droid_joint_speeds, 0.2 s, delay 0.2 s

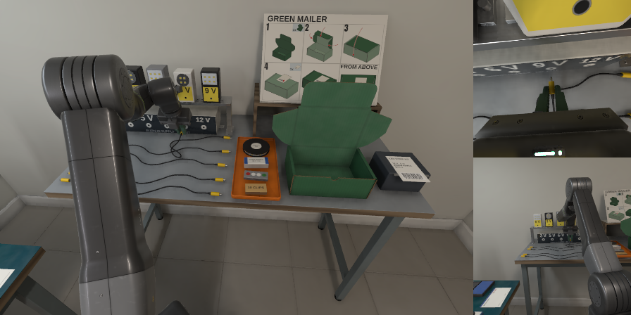R joints 35 47 60 -8 50 20, 582 -480 46, 26 -32 -91, -78 -63 0, 11. Torso joints 283. Base. Head -47 39. Camera -110 -64 536, 53 -57 -63, -73 -68 0

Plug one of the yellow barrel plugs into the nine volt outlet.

[0.02, 0.12, -0.22, 0.02, 0.10, -0.04, 1.00, 0.000, 0.000, 0.000, 0.00, 0.00, 0.00]
